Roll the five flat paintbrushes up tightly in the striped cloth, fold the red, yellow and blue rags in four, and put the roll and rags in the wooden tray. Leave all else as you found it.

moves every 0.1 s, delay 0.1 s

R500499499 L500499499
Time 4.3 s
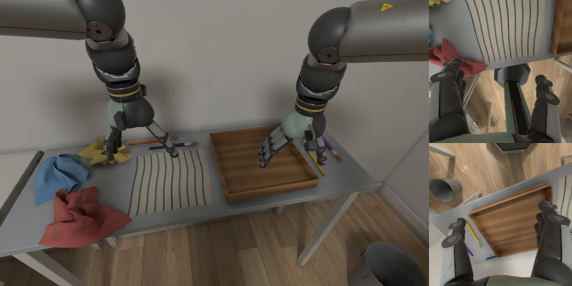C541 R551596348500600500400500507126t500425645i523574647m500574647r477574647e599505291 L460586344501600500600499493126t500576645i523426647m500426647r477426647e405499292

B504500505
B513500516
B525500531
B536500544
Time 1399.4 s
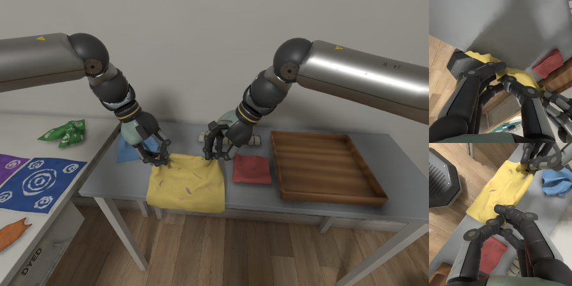C541 R501602357450586503444465575000t500498644i523499644m500514649r477495643e598538308 L464606358534594497581472552000t500504644i523501644m500488650r477502644e392527301

R502514517 L502512514
R502514517 L502512514
R502515517 L502511514
R502515516 L502512513
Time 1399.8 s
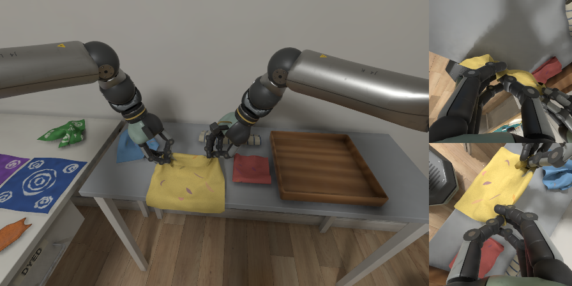C541 R502609365450586504444465575000t500498644i523499644m500514649r477495643e594541310 L465612365534594497581472552000t500504644i523501644m500488650r477502644e396529305

R502515516 L502513514
R502515516 L502513513e514503510
R502516516 L502513513
R501516515 L502513513
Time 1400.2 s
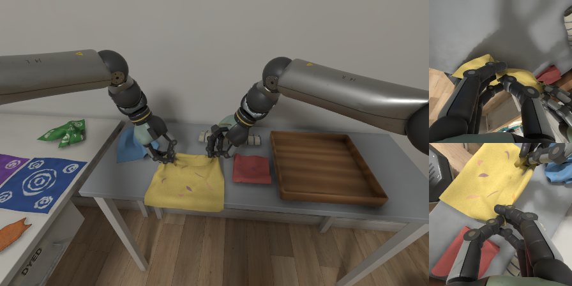C541 R502616373450586504444464575000t500498644i523499644m500514649r477495643e589545312 L465618371534594497581472552000t500504644i523501644m500488650r477502644e401531309

R502516515 L501513513
R501515516 L502512513
R502513514 L502512511
R501512511 L502510509
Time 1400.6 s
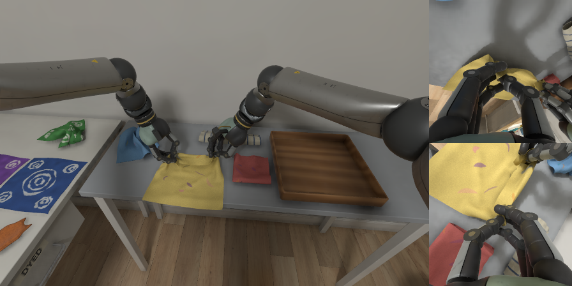C541 R502624380450586504444464575000t500498644i523499644m500514649r477495643e582548314 L466624377534594497581472552000t500504644i523501644m500488650r477502644e406534313

R501508508 L501506506
R501504504 L501503503
hold
hold
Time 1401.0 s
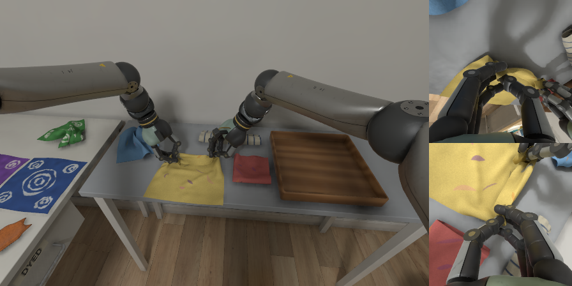C541 R502627383450587504444464575000t500498644i523499644m500514649r477495643e578550315 L466627380534594497581472552000t500504644i523501644m500488650r477502644e409536315

R501499499
hold
hold
R501500499t500510494 L500499500
R502500500t500503497i500506502m500490496r500507502 L499499501t500496497i500495501m500510495r500494501
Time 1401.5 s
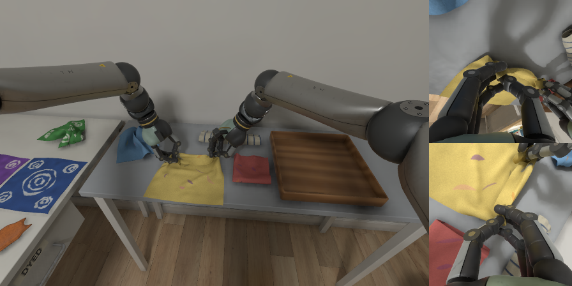C541 R503627384450587504444464575000t500498644i523499644m500514649r477495643e578550315 L466627380534594497581472552000t500504644i523501644m500488650r477502644e409536315

R502499500t500488500i500516503m500500497r500519503 L499500501t500510500i500484503m500498497r500483503
R503499501t500479500i500523502m500508497r500520502 L499500501t500519500i500481502m500490496r500481502
R503500501t500478501i500519501m500510498r500521502 L499500501t500520501i500481502m500488498r500481502
R503500501r500514501 L499499501
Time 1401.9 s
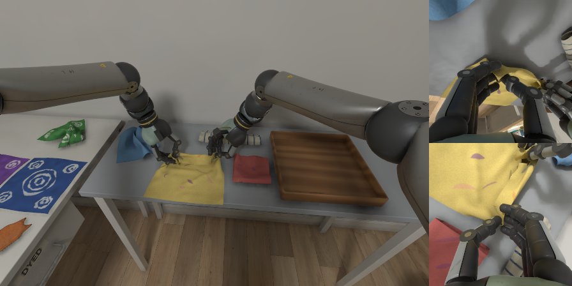C541 R503627384450587504444464575007t500490644i523512646m500515647r477509646e577550315 L465627381534594497581472552007t500511644i523489646m500487647r477489646e410537315

R502500500t500492500m500504500 L499499501t500507500m500495500
R503499500t500497500r500504500 L499500501i500497500
R503499500 L500500501
R503500501 L500499501
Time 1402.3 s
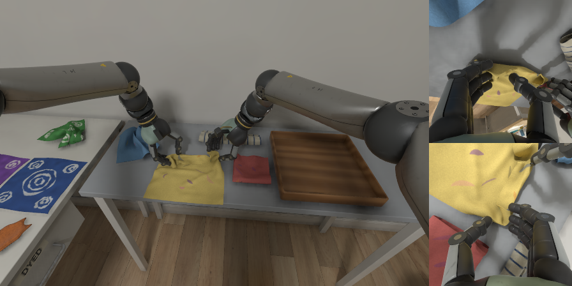C541 R504627385450587504444464575030t500475645i523523646m500523646r477522647e577550315 L464628382534594497581472552030t500525645i523478647m500477647r477478647e410537316

R503500501 L499499501
R502500500 L499500501
hold
hold
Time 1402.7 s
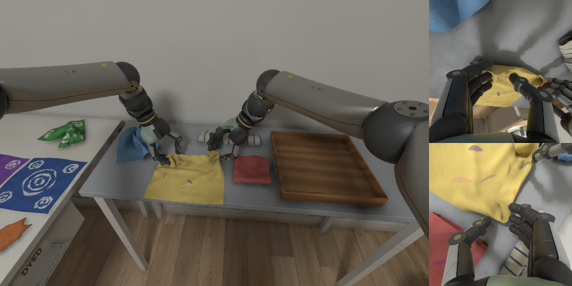C541 R505628386450587504444464575030t500475645i523523646m500523646r477523647e576550315 L464628383534594497581472552030t500525645i523477647m500477647r477477647e411537316

hold
R501499499
R501498499 L500498499
R501496499 L500497500
R502492499e497494500 L499494500
R504485500e496490499 L499489501
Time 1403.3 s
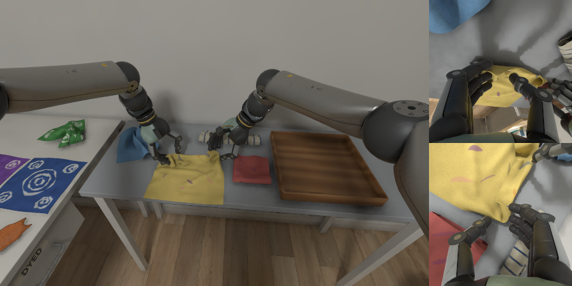C541 R505627386450587504444464575030t500475645i523523646m500523646r477523647e576550315 L464627383534594497581472552030t500525645i523477647m500477647r477477647e411537316

R506479501e495489499 L498485502
R505481498501496499500e494488500 L496482501
R503486496503491497500 L495482499500499500500
R501491495504488496500 L496487498500495501500
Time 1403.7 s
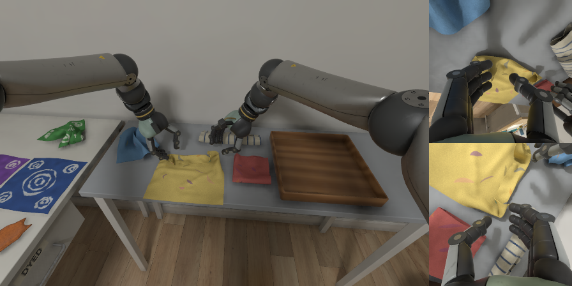C541 R507620387451587504442464573030t500475645i523523646m500523646r477523647e576545315 L462622384534594497581472552030t500525645i523477647m500477647r477477647e411534316

R500494496504486496500 L498492497500492502500
R500496497504486496500 L499495497500490502500
R500496496505486496500 L500496497500489501500
R501496496505485496500 L500496497499489502500
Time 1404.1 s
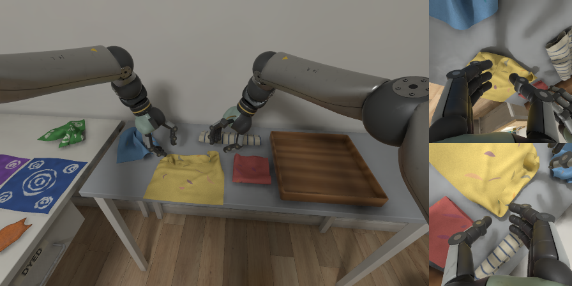C541 R507618386455589500427464558030t500475645i523523646m500523646r477523647e570540315 L461618384533594501575473560030t500525645i523477647m500477647r477477647e409532314

R501496495505485495500 L500496496499490502500
R501497495505486495500 L500496497500490502500
R500496495505486496500 L499496497500489502500
R500496495505485496500 L499495497500489502500
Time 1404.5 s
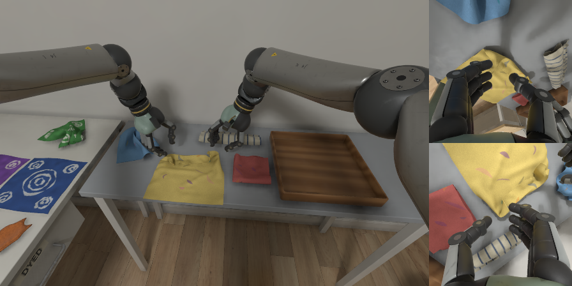C541 R507617385462592498414465538030t500475645i523523646m500523646r477523647e566536314 L461617383530595505565476572030t500525645i523477647m500477647r477477647e406532313

R500496495505485496500 L500496496500490502500
R500496495505486496500 L500496496500490502500
R500497494504486495500 L499495496500490502500
R501496494504486495500 L499495496500489502500
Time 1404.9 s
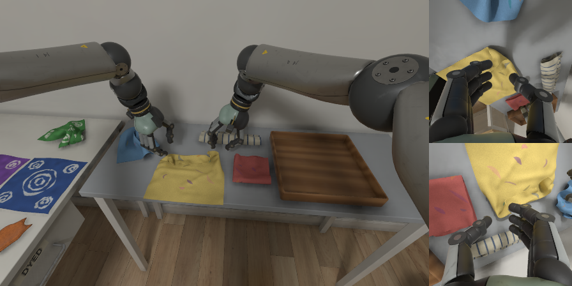C541 R507615383468595497406469515030t500475645i523523646m500523646r477523647e562533313 L460616382526596509554478581030t500525645i523477647m500477647r477477647e404532311

R500496495505486496500 L499496496500489502500
R500496495505485496500 L499496496500490502500
R501497494505485496500 L500496496499490502500
R501496494505486496500 L500496496499489501500
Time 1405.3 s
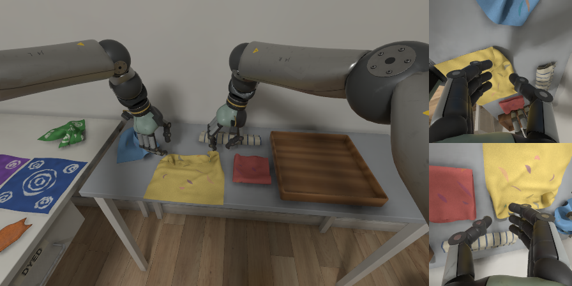C541 R507614382475597497403475491030t500475645i523523646m500523646r477523647e559529312 L459614381521597513541479589030t500525645i523477647m500477647r477477647e403531310

R501496494505486496500 L499496496500489502500
R500496494505486496500 L499496496500490502500
R500496494505485495500 L499495496500490502500
R500496494505485495500 L499496496500490502500
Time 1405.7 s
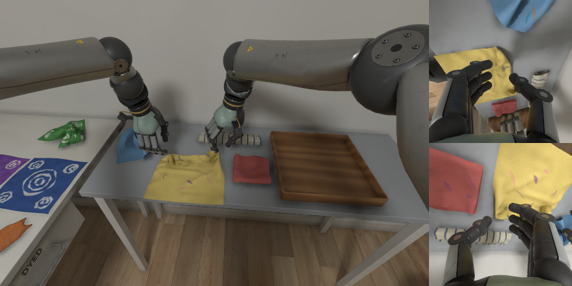C541 R507613380482598500407483469030t500475645i523523646m500523646r477523647e558524311 L458613380517597515526481595030t500525645i523477647m500477647r477477647e403531310

R500496495505486496500 L499496497500490502500
R501497495504487496500e496498498 L500496497500490502500
R501497495503489497500e497502500 L500497497500491501500
R500498497503493498500e498502501 L500498497500494501500
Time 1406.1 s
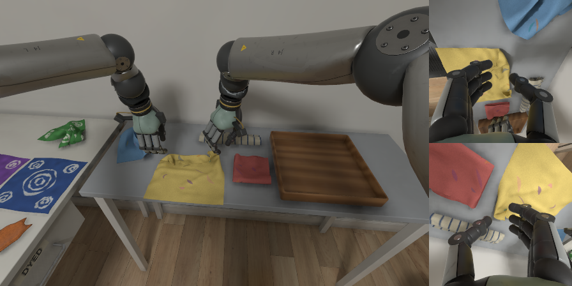C541 R507611378488599504415492449030t500475645i523523646m500523646r477523647e556520309 L458611379512598517512482598030t500525645i523477647m500477647r477477647e403530310

R501498498502496499500 L500498498
R501499498501498499500 L501498498500499501500
R501499498
hold
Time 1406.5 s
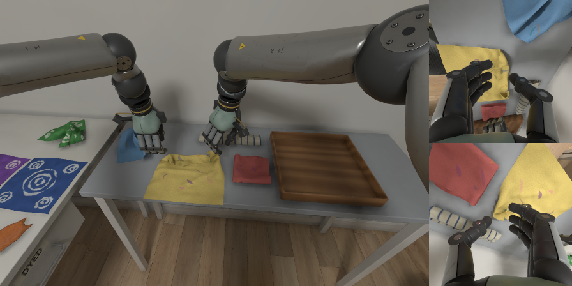C541 R506611378490599506419495442030t500475645i523523646m500523646r477523647e556520309 L457611379510598517506482598030t500525645i523477647m500477647r477477647e403530310

hold
R501499498501498500500t500498500i500502500m500502500r500502500 L501499498t500502500i500498500m500498500r500498500
R501500497502497499500t500494500i500506500m500506500r500506500 L501500497502500499500t500505500i500494500m500495500r500494500
R500500495504495497500t500491500i500509500m500509500r500509500 L501501496504500499500t500508500i500491500m500492500r500491500
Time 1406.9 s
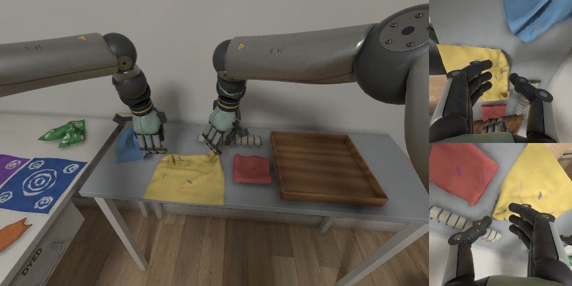C541 R506611378490599507419496441031t500475645i523523646m500523646r477523647e556519309 L457611379510598517506482598031t500525645i523477647m500476647r477477647e404530310

R499500493507492496500t500489500i500511500m500511500r500511500 L500501494506499499500t500511500i500489500m500489500r500489500
R500501493508490496500t500488500i500511500m500511500r500511500 L500502493507499499500t500512500i500489500m500488500r500489500
R501502492509489495500t500488500i500511500m500511500r500512500 L501502492508499500500t500512500i500489500m500488500r500488500
R500502492510488494500t500488500i500512500m500512500r500512500 L502503493508499500500t500513500i500488500m500488500r500488500
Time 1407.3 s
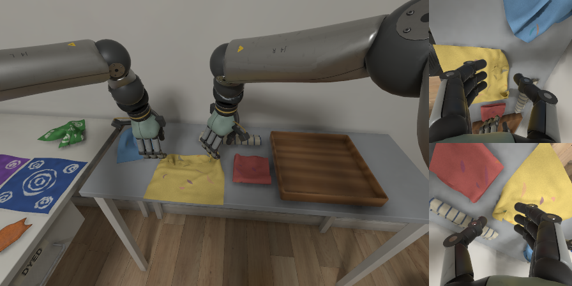C541 R506612376494599514426505433053t500464645i523535647m500535647r477534647e558516307 L457612377511596525505474597052t500535645i523466647m500466647r477466647e398531307

R499502491510488494500t500489500i500510500m500510500r500510500 L501503493508499499500t500511500i500490500m500490500r500490500
R500502491509488494500 L500503492509499499500e487504491
R500502492509488494500e504499499 L500503492509500499500e488503491
R500502492510488494500t500498500 L501502492509500499500
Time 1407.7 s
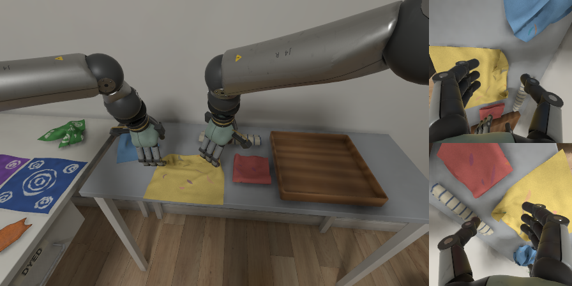C541 R506613373499596528440521423077t500452645i523547647m500546647r477547647e559512305 L457613375511592537503462593076t500548645i523454647m500453647r477454647e393533304

R500503492510488495500 L502502493508499499500
R500503492510488494500 L501504492508499499500
R500502492509488494500 L500503492508499499500
R499502492509489494500 L500503493509499499500
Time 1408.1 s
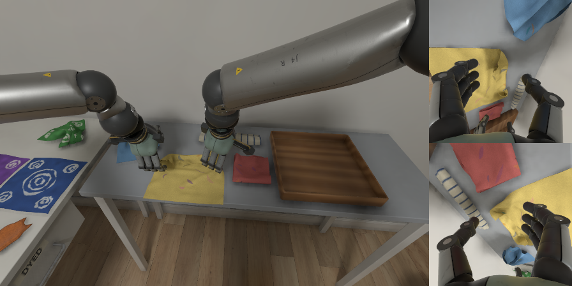C541 R506614370501591542458538418079t500451645i523548647m500547647r477548647e560509304 L457615372511587549502451587079t500549645i523453647m500452647r477453647e388535300

R500503492510488494500e501500500 L501504493509500499500
R501504492509488495500e505505504 L501506493506500499500
R501505493509489495500e503504503 L501508492504499499500
R500507492508490495500 L501511491503500500500
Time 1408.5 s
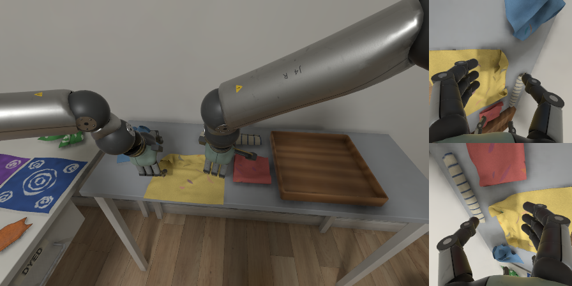C541 R505616368499584554476552418079t500451645i523548647m500547647r477548647e561509303 L457617370512580559501441581079t500549645i523453647m500452647r477453647e384538298

R500511489507492496500 L500513491
R500515489504495498500 L500512492500500500500
R500519490 L500511494
R500515493 L501507496
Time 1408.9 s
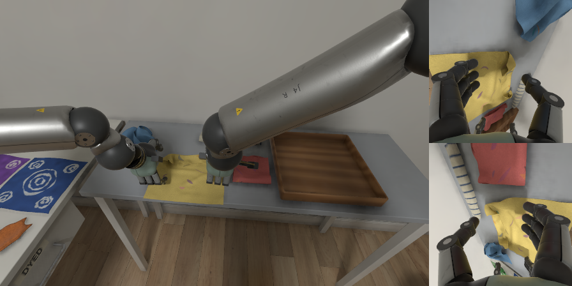C541 R505621364497579562489561422079t500451645i523548647m500547647r477548647e559510304 L457623367512579560500439579079t500549645i523453647m500452647r477453647e383542297

R501510495e500511506 L501504497
R501504496e502509505 L501501497
L501500498
hold
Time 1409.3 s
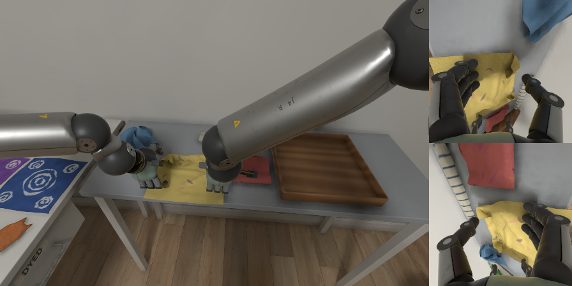C541 R505626362497579562489561422079t500451645i523548647m500547647r477548647e559514306 L457625366512579560500439579079t500549645i523453647m500452647r477453647e383543297

hold
R500500500 L500500499
R500502500500501500500 L500502499501500500500
R500503499 L501503499
R500502499501500499500 L501502499
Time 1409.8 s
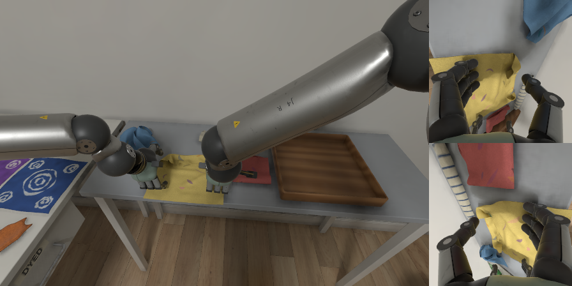C541 R505626362497579562488561422079t500451645i523548647m500547647r477548647e558515307 L457626366512579561500439579079t500549645i523453647m500452647r477453647e382543297

R501501499 L501501499500500501500i500498500
R501500499500500500500
Li500496500
hold
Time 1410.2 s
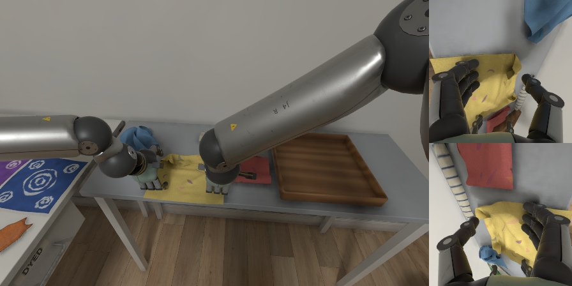C541 R505627362498578562489561422079t500451645i523547647m500547647r477548647e557515307 L457627366511579561501439579079t500549645i523455647m500452647r477453647e383544298

Ri500502500 Li500495500
hold
L500500498
R500500497 Li500494500
R500500495 L500500495
R500500493i500503500 L500501493i500493499
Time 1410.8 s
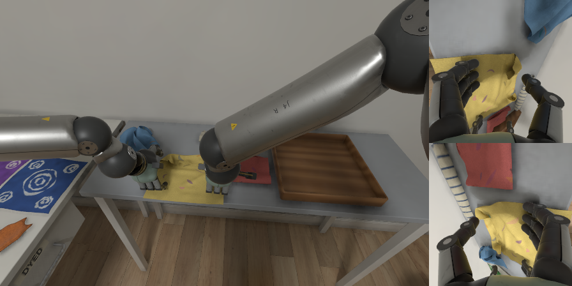C541 R505627362498579562489561422079t500451645i523547647m500547647r477548647e557515307 L457626366511579561501439579079t500549645i523454647m500452647r477453647e383544298

R500500491 L500501491
R500500489i500504500 L500501489i500492499
R500500489 L500501489500500499500i500492500
R500500490 L500501490i500492500
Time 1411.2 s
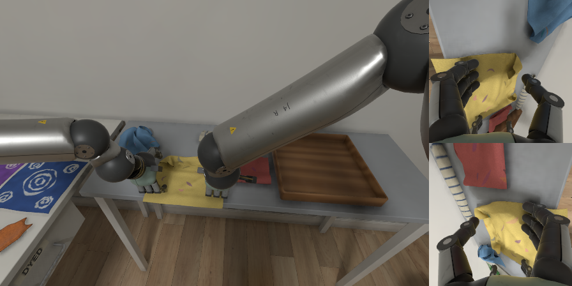C541 R504627359498579562489561422079t500451645i523546647m500547647r477548647e557515307 L457627362511579561501439579079t500549645i523454646m500452647r477453647e382544297

R501500493i500505500 L499501491i500491500
R501500496 L500501493
R501500497
Ri500506500 Li500490500
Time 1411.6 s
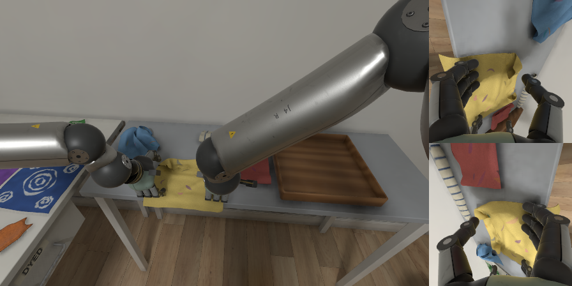C541 R504627356498579562489561422079t500451645i523546647m500547647r477548647e556515307 L456627359512578561500439579079t500549645i523454646m500452647r477453647e380544295

hold
hold
Ri500507500 Li500489500
hold
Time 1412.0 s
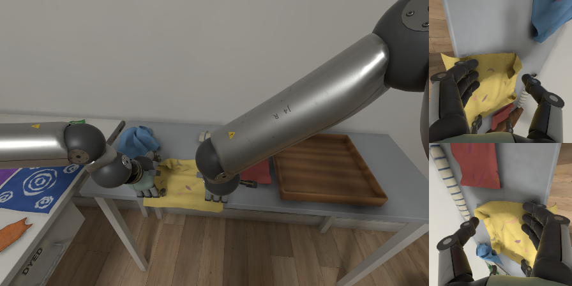C541 R504627355498579562489561422079t500451645i523547647m500547647r477548647e556514307 L456626359512578561500439579079t500549645i523453646m500452647r477453647e380544295

hold
R501499499501500501500i500507500 L500501497501500500500i500489500
R500497498502500501500 L499498496502500500500
R499492495504500500500i500507500 L498494494503500499500i500489500
R497487492506500500500 L496490491505499499500i500490500e492499490
R497488487506501500500i500501500 L496490486506499499500e492499490
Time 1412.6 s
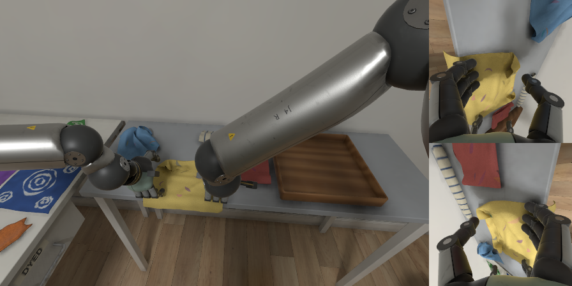C541 R504626354498577564489563423079t500451645i523551647m500547647r477548647e555513306 L456625358512577563501437578079t500549645i523449647m500452647r477453647e379544294

R498493480504501500500i500496500 L498492480505500499500i500501500
R499497477503500500500i500495500 L498496476503500500500i500507500
R499499476503500500500 L498500475502499500500i500509500
R499506479e487511504 L499506478502499500500
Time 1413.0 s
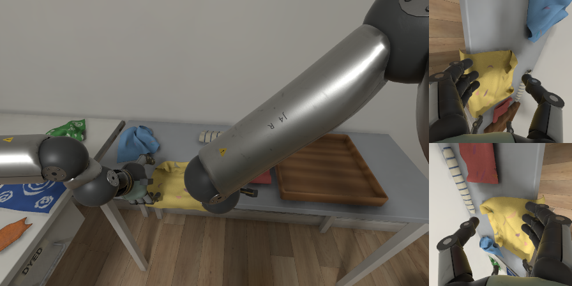C541 R503622347498573569488568428079t500451645i523550647m500547647r477548647e551511304 L454622351512573568499432573079t500549645i523445647m500452647r477453647e376544289

R499513483502500499500e487520509 L499512482502500500500
R499519487502500499500 L500518487502500500500
R499521489502501500500 L501521489502500500500
R500522493502501500500 L501521493502500500500
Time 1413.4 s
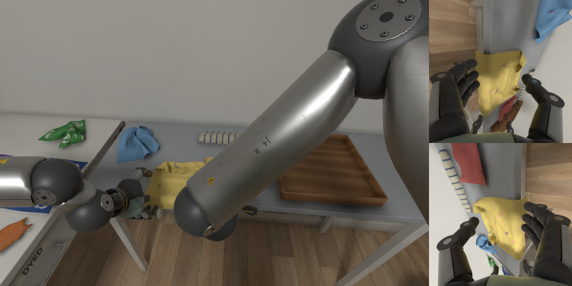C541 R502628340499571571489570430079t500451645i523549647m500547647r477548647e544517306 L453628343511571570499430571079t500549645i523451647m500452647r477453647e373549287

R501523498502500500500e490524507 L501521498
R501521505e504527511 L502519505501500500500
R503517512e513525512 L503516512
R504512516e516518510 L503510516
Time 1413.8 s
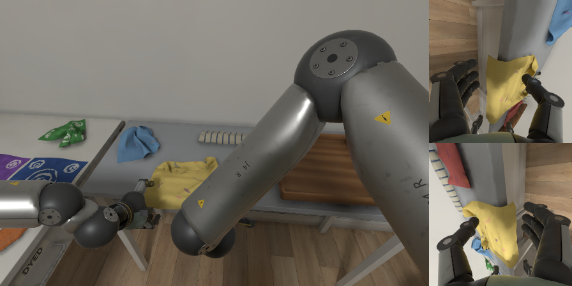C541 R502637339499569572488572431079t500451645i523549647m500547647r477548647e540527309 L454637343511569571499428570079t500549645i523452647m500452647r477453647e372556285

R503505517e521515509 L503504517
R502501513e519512507 L502500513
R502500508e512506504 L502499509
R501499504 L502499504
